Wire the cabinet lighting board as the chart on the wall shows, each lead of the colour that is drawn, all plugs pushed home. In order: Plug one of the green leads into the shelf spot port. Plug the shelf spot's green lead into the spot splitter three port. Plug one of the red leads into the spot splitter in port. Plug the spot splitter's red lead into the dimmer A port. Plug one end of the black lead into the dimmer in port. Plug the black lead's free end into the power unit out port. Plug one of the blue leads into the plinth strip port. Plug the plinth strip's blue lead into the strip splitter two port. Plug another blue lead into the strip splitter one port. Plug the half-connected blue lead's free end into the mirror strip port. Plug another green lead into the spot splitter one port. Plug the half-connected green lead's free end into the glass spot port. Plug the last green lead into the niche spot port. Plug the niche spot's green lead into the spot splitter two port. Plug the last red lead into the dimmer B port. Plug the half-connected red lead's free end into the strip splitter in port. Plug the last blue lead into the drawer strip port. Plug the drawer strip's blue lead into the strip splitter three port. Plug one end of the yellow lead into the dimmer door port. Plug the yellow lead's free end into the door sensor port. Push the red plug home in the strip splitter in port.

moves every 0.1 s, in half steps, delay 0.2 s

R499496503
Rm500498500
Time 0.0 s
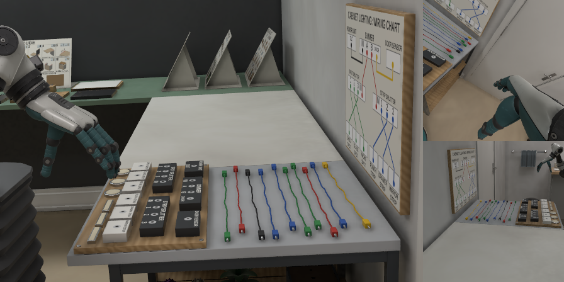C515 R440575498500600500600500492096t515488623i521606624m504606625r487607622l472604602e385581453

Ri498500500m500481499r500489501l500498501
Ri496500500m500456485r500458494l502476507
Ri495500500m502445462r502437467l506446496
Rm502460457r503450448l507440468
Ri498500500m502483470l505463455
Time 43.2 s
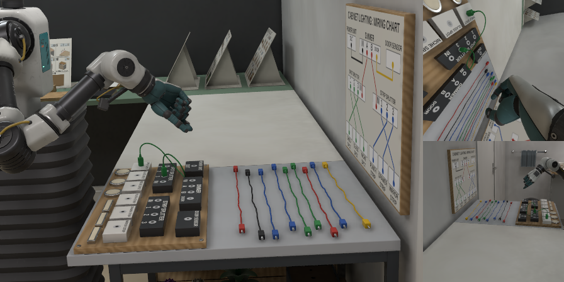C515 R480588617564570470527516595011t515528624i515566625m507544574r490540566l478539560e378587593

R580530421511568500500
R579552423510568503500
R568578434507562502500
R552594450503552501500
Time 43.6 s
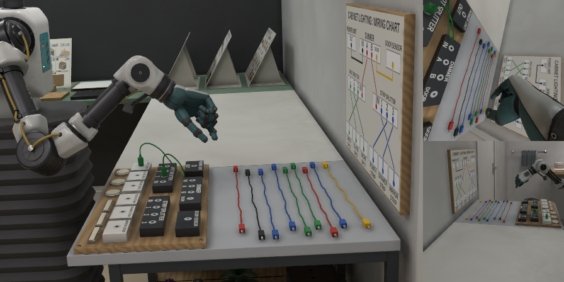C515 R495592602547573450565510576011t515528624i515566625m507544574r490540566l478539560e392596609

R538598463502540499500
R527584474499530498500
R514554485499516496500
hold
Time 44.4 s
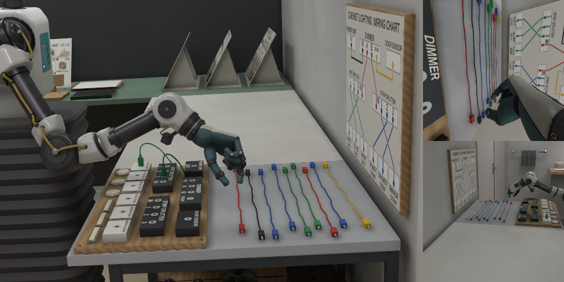C515 R505614590526575439588507547011t515528624i515566625m507544574r490540566l478539560e401600625

R497498499
R495496498500502500500 B500498503
R490496495 B499497506
R485496495500504500500 B499495509
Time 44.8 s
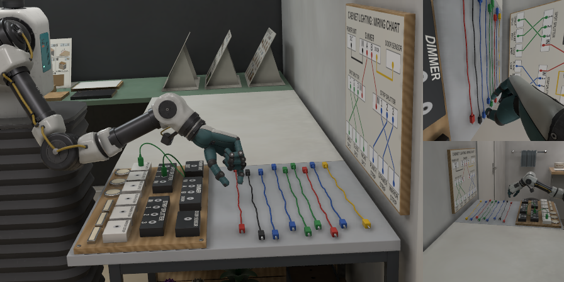C515 R505614590526575439588508547011t515528624i515566625m507544574r490540566l478539560e401600625

R480498492500506500500 B499493511
R480496490499506498500 B499491513
R478496487500508500500 B499490516
R473496484500508500500 B499489519
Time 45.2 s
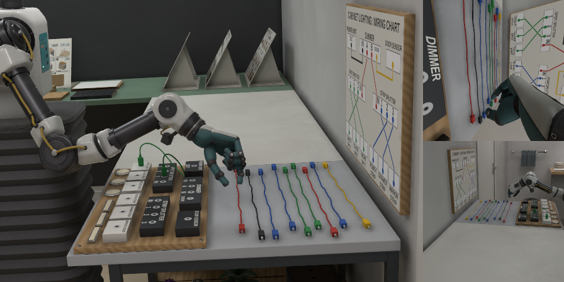C515 R505614590526575439588508547011t515528624i515566625m507544574r490540566l478539560e401601623

R471496483500508500500 B498488520
R467496484500508500500 B498486522
R464496481500510500500 B498485523
R465496479500512500500 B498485523
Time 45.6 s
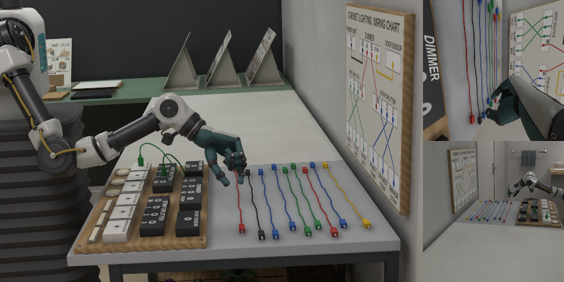C515 R506614590526575439588508547011t515528624i515566625m507544574r490540566l478539560e400602618

R467498480500512500500 B498486523
R466496482500510500500 B498485524
R466496482500510500500 B498486524
R465496480500510500500 B498486523
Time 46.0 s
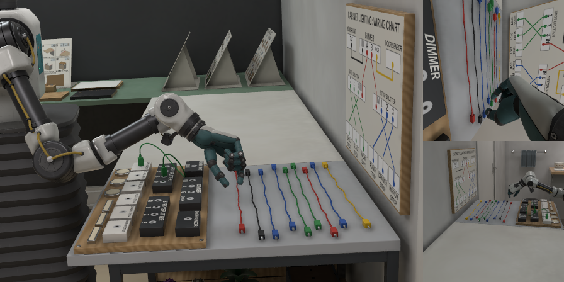C515 R506614590526575439588508547011t515528624i515566625m507544574r490540566l478539560e399603610

R468496482500510500500 B498487522
R469496485498508501500 B499487520
R472496487498508501500 B499488519
R476496487500508500500 B499490517
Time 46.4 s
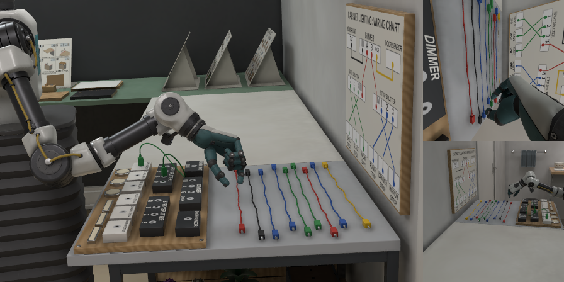C515 R506614590526575440588507547011t515528624i515566625m507544574r490540566l478539560e399602602

R479498488500508500500 B499492514
R482496491 B499493511
R486496496500504500500 B499494508
R490496497 B499497505
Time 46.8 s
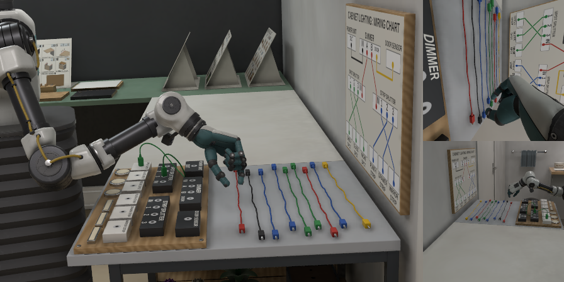C515 R506614590526575439588508547011t515528624i515566625m507544574r490540566l478539560e400602596

R496496499
hold
hold
hold
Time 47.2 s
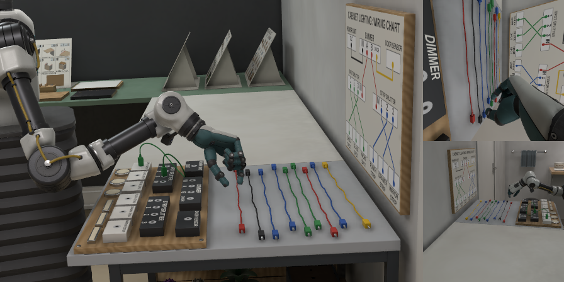C515 R505614590526575439588508547011t515528624i515566625m507544574r490540566l478539560e400602594

hold
R504498492499512498500
R509496484499526496500
R513498476495540493500
